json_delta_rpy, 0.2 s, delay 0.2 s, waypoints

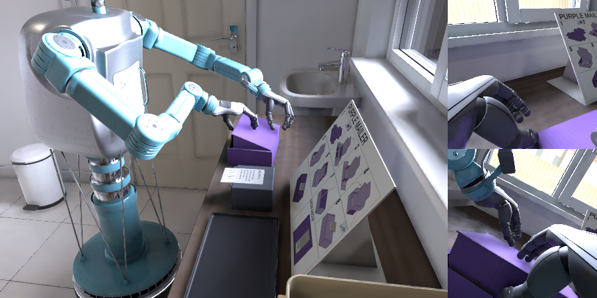R 511 60 97, 34 30 -89, 94 -5 34, 54, tips 16 13 125, 21 79 126, 4 86 125. L 632 95 90, 6 -62 -78, -99 8 -14, 24, tips 15 -27 125, 21 -65 125, 4 -65 125. Base. Camera 657 -1038 586, -17 87 -46, 98 18 -4

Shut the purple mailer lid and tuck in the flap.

{"right": {"position": {"x": -17.4, "y": 2.7, "z": -11.8}, "rotation": {"roll": -4.0, "pitch": -0.5, "yaw": -2.6}, "grip": 0.60, "thumb": {"thumb_x": 0.0, "thumb_y": -1.3, "thumb_z": 0.0}, "index": {"index_x": 0.0, "index_y": 1.7, "index_z": -0.1}, "middle": {"middle_x": 0.0, "middle_y": -0.8, "middle_z": 0.0}}, "left": {"position": {"x": 1.2, "y": 0.4, "z": -0.9}, "rotation": {"roll": 0.0, "pitch": 0.0, "yaw": 0.5}, "grip": 0.26, "thumb": {"thumb_x": -1.2, "thumb_y": 0.1, "thumb_z": -1.0}, "index": {"index_x": 0.0, "index_y": 0.3, "index_z": 0.0}, "middle": {"middle_x": 0.0, "middle_y": 0.7, "middle_z": 0.0}}, "base": {"forward": -0.1, "left": 0.4, "turn_left": 0.0}}
